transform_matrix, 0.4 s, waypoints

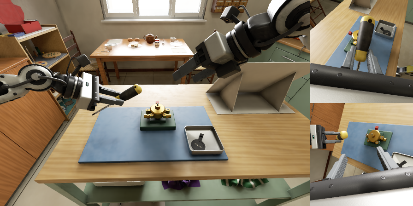R 422 -128 310, 43 52 -73, 41 -84 -36, 73. L 475 80 209, 25 -80 -55, -97 -20 -15, 27. Base. Head -6 40. Camera 124 -8 478, 76 -8 -65, -10 -100 0
right matrix: 0.804 0.410 0.431 0.422 0.147 -0.839 0.524 -0.128 0.577 -0.358 -0.734 0.310; gripper: 0.073
left matrix: -0.011 -0.969 0.248 0.475 -0.569 -0.198 -0.798 0.080 0.822 -0.150 -0.549 0.209; gripper: 0.027
base: 0.000 0.000 0.000
head: -0.099 0.704

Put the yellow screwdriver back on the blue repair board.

right matrix: 0.725 0.417 0.547 0.420 0.316 -0.908 0.274 -0.192 0.612 -0.026 -0.791 0.300; gripper: 0.090
left matrix: 0.384 -0.858 0.342 0.491 -0.611 -0.514 -0.602 0.115 0.692 0.023 -0.721 0.173; gripper: 0.000
head: -0.100 0.704
